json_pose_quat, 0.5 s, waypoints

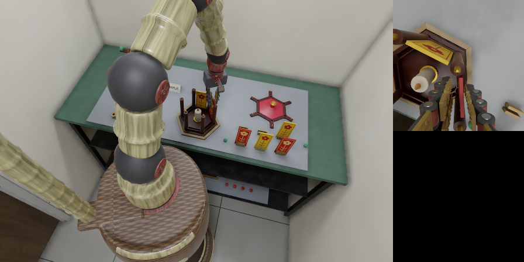R 440 -306 154, 0 0 -100, 9 -100 0, 19. Base. Camera -259 -82 1039, 52 -11 -84, -19 -98 2
{"arm": {"position": [0.440, -0.306, 0.154], "rotation": [0.000, -0.999, -0.044, 0.001], "gripper": 0.019}, "base": [0.000, 0.000, 0.000]}

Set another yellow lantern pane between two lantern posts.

{"arm": {"position": [0.437, -0.312, 0.234], "rotation": [-0.001, -0.999, -0.053, 0.000], "gripper": 0.022}}
